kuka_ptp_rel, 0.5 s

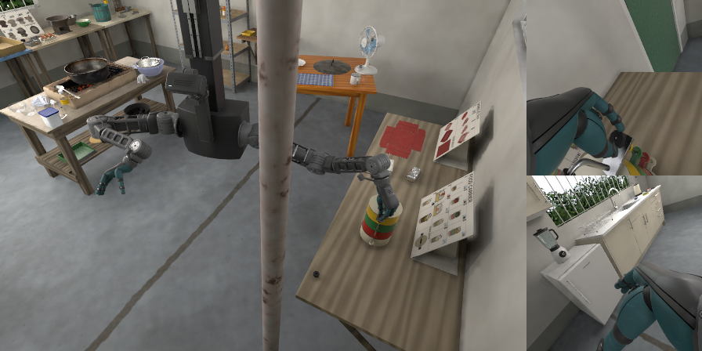R joints 98 69 -90 140 -141 103 -11, 503 -286 297, 81 17 -55, 13 -98 -12, 96, tips 15 -12 123, 21 106 124, 4 106 125, -13 107 122. L joints -12 64 65 75 47 -89 -7, 296 851 239, 0 1 -100, -75 -66 0, 5, tips 3 -32 125, 27 -59 126, 7 -44 70, -10 -41 63. Torso joints 254. Base. Camera 1248 593 1219, -72 -19 -66, -25 97 -1

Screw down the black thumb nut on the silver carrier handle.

L: GRIP(11.3)
L: SET_thumb({thumb_x -3.6, thumb_y 17.5, thumb_z 1.1})
L: SET_index({index_x 2.6, index_y -16.6, index_z 2.8})
